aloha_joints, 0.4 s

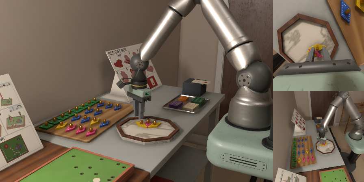R joints 26 36 32 119 -34 34 -33, 481 5 63, 0 0 -100, 90 -44 0, 26. Torso joints 508. Camera -93 1085 526, 46 -84 -28, -88 -48 1
[0.453, 0.630, 0.562, 2.078, -0.602, 0.595, -0.577, 0.23, 0.508]

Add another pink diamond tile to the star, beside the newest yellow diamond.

[0.284, 0.742, 0.523, 1.817, -0.538, 0.729, -0.306, 0.23, 0.509]
